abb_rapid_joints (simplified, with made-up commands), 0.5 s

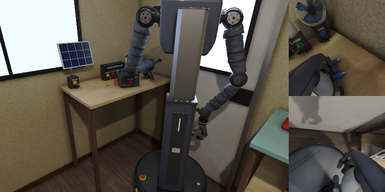R joints -10 21 -61 55 6 -31 132, 101 -151 513, -19 60 -78, 22 -74 -63, 10, tips 17 29 106, 17 65 108, 7 43 74, -10 41 66, -22 39 59. L joints 5 17 -22 90 -10 -56 76, 542 213 796, 22 -27 -94, -78 -63 0, 9, tips 18 -30 106, 18 -64 108, 6 -43 74, -10 -40 66, -21 -39 60. Torso joints 814. Base. Camera -1041 112 1319, 91 9 -40, 11 -99 3
T_ROB_R: MoveAbsJ [-9.5,20.8,-61.3,55.2,5.9,-31.3,131.5], v10, fine, tool0;
T_ROB_R: g_MoveTo 10.0;
T_ROB_R: Set_thumb [16.9,29.3,105.8];
T_ROB_R: Set_index [17.4,65.2,108.0];
T_ROB_R: Set_middle [6.6,43.4,74.0];
T_ROB_R: Set_ring [-10.0,40.7,66.1];
T_ROB_R: Set_little [-21.6,38.6,59.3];
T_ROB_L: MoveAbsJ [5.5,17.3,-22.1,89.8,-9.5,-55.8,75.7], v10, fine, tool0;
T_ROB_L: g_MoveTo 9.0;
T_ROB_L: Set_thumb [17.9,-29.8,106.3];
T_ROB_L: Set_index [17.9,-64.0,107.9];
T_ROB_L: Set_middle [6.1,-43.5,74.3];
T_ROB_L: Set_ring [-10.1,-40.0,66.4];
T_ROB_L: Set_little [-21.4,-39.0,60.0];
Set_torso [814.4];
Set_base [0.0,0.0,0.0];

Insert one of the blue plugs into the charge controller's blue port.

T_ROB_R: MoveAbsJ [-9.5,20.8,-61.3,55.2,6.1,-31.4,131.4], v10, fine, tool0;
T_ROB_R: g_MoveTo 10.7;
T_ROB_R: Set_thumb [16.3,29.2,106.1];
T_ROB_R: Set_index [17.3,65.6,107.2];
T_ROB_R: Set_middle [6.6,43.5,74.2];
T_ROB_R: Set_ring [-10.1,40.9,65.6];
T_ROB_R: Set_little [-20.9,38.5,59.3];
T_ROB_L: MoveAbsJ [5.6,17.1,-22.1,88.7,-9.8,-55.0,75.8], v10, fine, tool0;
T_ROB_L: g_MoveTo 3.3;
T_ROB_L: Set_thumb [17.8,-31.4,105.9];
T_ROB_L: Set_index [18.2,-58.6,107.7];
T_ROB_L: Set_middle [6.2,-43.6,75.0];
T_ROB_L: Set_ring [-10.2,-39.8,66.6];
T_ROB_L: Set_little [-21.0,-39.0,60.3];
